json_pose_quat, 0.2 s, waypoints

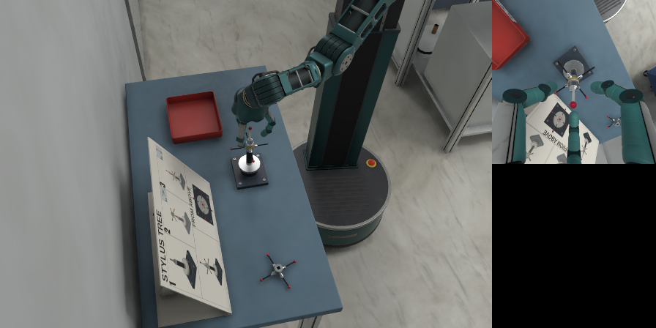R 374 -438 199, 0 0 -100, 85 53 0, 61, tips 0 -39 153, 34 19 152, -34 19 152. Base. Camera 1252 -513 1254, -59 4 -81, 6 100 1
{"arm": {"position": [0.374, -0.438, 0.199], "rotation": [0.002, -0.486, -0.874, 0.000], "gripper": 0.061, "thumb": [0.000, -0.039, 0.153], "index": [0.034, 0.019, 0.152], "middle": [-0.034, 0.019, 0.152]}, "base": [0.000, 0.000, 0.000]}

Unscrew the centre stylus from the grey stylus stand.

{"arm": {"position": [0.373, -0.439, 0.198]}}
